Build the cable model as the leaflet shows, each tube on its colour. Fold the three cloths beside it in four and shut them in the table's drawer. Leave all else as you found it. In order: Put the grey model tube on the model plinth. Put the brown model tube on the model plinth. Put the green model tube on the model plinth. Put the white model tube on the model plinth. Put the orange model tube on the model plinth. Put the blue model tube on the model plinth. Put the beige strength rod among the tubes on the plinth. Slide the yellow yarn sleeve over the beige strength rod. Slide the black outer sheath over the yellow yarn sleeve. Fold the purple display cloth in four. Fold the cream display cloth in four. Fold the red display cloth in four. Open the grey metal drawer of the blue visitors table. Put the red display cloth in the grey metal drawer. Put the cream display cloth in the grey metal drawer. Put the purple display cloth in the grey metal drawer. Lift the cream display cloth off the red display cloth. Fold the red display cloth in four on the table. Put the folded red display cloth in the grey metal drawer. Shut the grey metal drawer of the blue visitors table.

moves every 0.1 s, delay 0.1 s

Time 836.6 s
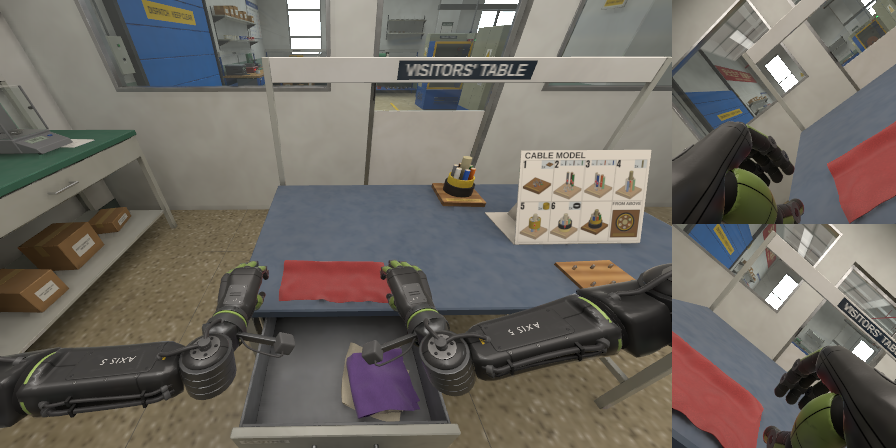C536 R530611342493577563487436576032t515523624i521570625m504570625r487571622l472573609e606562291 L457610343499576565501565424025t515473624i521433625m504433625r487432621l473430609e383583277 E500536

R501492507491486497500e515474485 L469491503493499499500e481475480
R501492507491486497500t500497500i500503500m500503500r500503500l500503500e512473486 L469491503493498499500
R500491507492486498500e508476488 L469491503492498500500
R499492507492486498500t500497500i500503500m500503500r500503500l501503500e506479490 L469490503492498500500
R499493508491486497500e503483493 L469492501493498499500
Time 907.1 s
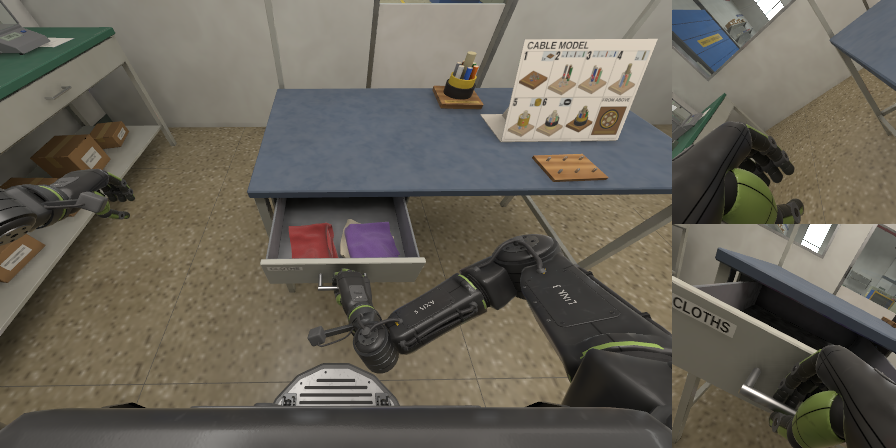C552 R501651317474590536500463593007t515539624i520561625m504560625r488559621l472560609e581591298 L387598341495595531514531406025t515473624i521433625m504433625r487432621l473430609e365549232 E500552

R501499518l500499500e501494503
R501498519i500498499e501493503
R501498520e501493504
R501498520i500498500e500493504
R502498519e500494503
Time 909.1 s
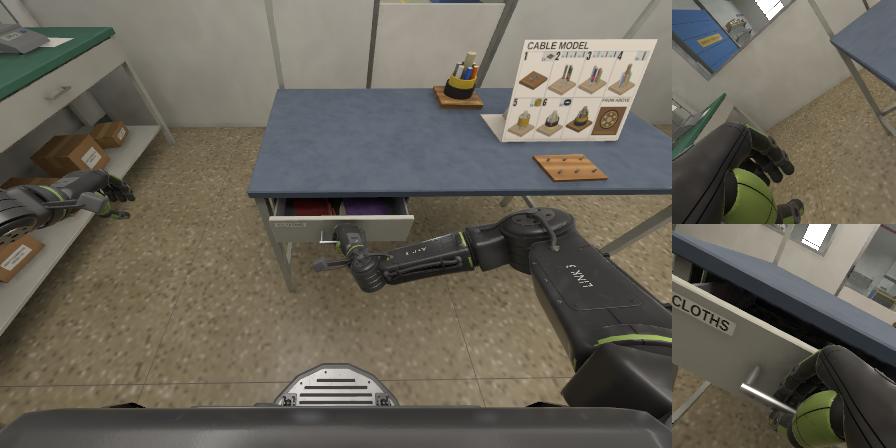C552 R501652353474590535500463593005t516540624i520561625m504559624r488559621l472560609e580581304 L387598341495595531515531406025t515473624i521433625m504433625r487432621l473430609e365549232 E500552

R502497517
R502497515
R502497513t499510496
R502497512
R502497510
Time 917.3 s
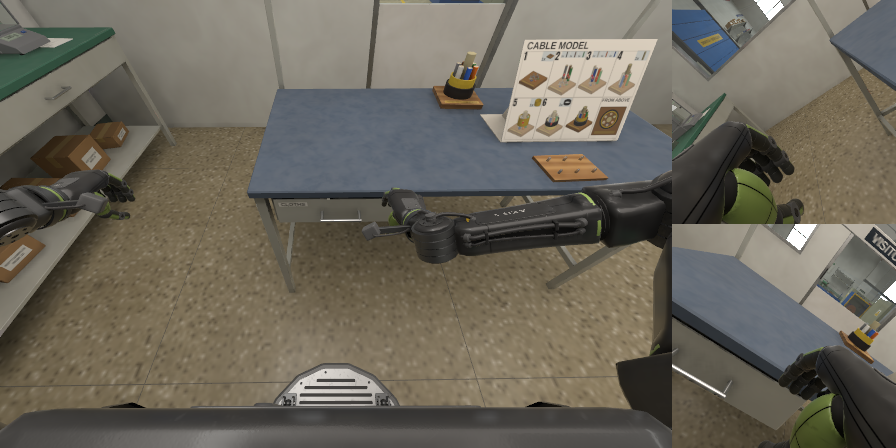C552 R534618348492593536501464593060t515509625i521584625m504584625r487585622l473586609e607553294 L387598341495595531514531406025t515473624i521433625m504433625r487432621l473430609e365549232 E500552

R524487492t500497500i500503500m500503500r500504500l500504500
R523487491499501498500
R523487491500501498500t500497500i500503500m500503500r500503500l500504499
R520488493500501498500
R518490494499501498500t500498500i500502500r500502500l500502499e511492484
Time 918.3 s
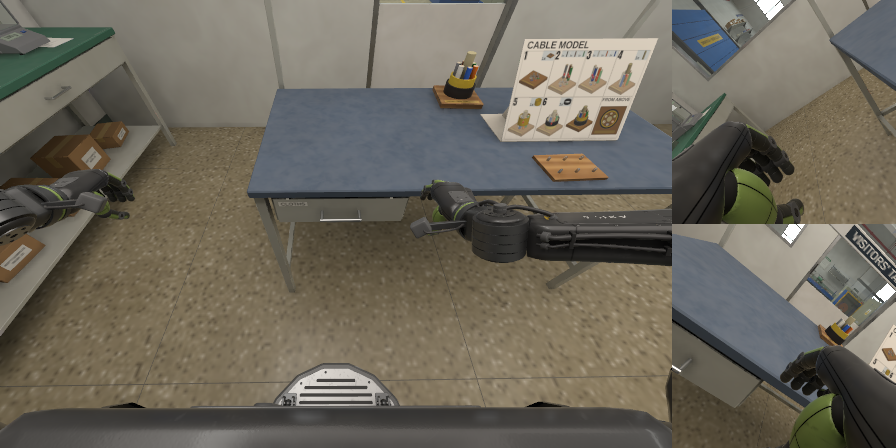C552 R554607341500594535501465594072t515503625i521590625m504590625r487591622l473589609e622545275 L386598341495595531514531406025t515473624i521433625m504433625r487432621l473430609e365549232 E500552

hold
hold
hold
hold
hold
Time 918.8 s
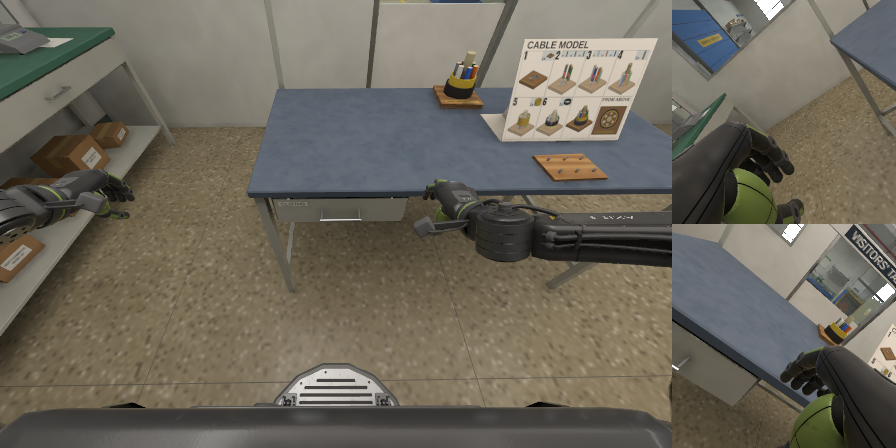C552 R555607341500594535501465594072t515503625i521590625m504590625r487591622l473589609e623545274 L386598341495595531514531406025t515473624i521433625m504433625r487432621l473430609e365549232 E500552

hold
hold
hold
hold
hold
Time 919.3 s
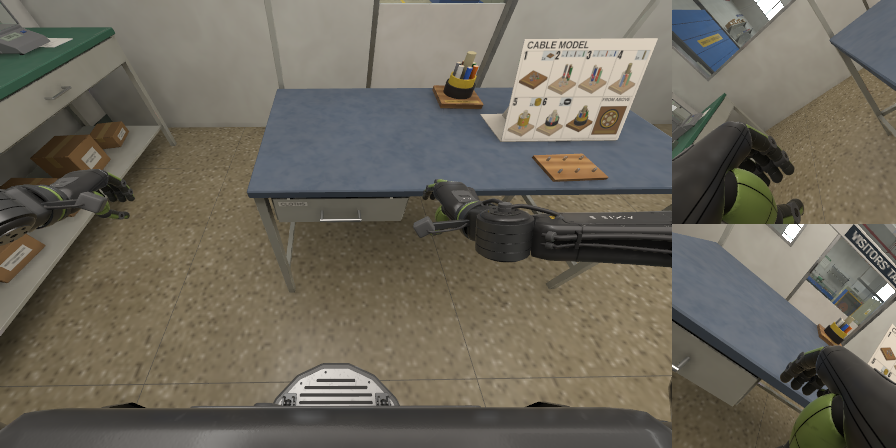C552 R555607341500594535501465594072t515503625i521590625m504590625r487591622l473589609e623545274 L386598341495595531514531406025t515473624i521433625m504433625r487432621l473430609e365549232 E500552

done
